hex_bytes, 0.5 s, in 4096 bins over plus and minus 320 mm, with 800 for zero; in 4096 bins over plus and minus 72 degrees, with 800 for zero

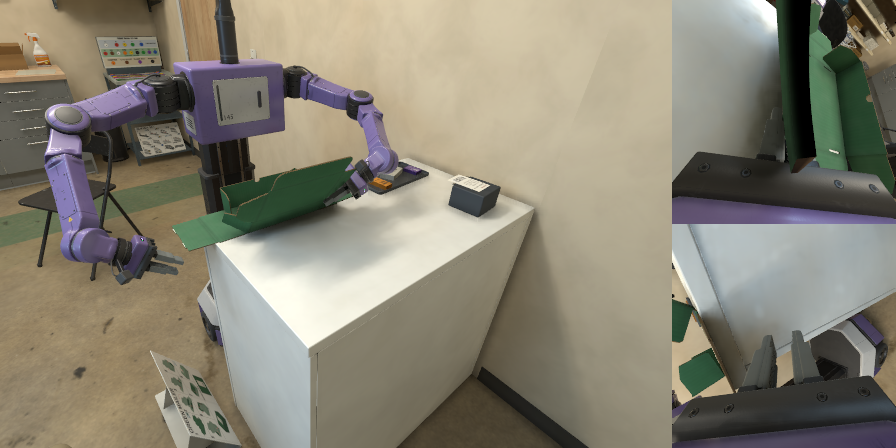R -411 602 740, 68 60 43, -48 80 -36, 22. L -11 486 933, -80 51 -30, -55 -44 71, 8. Base. Camera 1442, 2 52 85, 100 -4 0

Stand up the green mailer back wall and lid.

800800800800800800C468097FE7F6800800800FFF800800800
